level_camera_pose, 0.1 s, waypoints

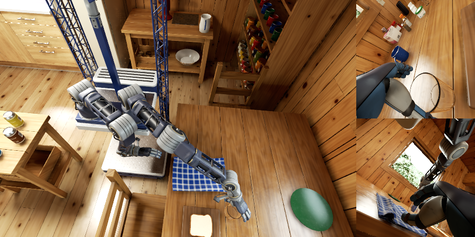R -96 1042 490, 85 53 -4, 50 -82 -29, 27, tips 13 19 104, 18 59 105, 4 59 105, -11 59 102. L 312 1012 174, 0 100 0, -68 0 74, 81, tips 13 20 98, 17 -99 99, 3 -100 100, -10 -100 96. Camera 1116, 2 81 59, 100 -2 0
R476761373585553496550418471027t500500500i500500500m500500500r500500500 L578753293500600500432500574081t500500500i500500500m500500500r500500500

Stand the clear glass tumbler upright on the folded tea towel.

R476761373585553496549418471027m500501500 L578759293500600501432499574081
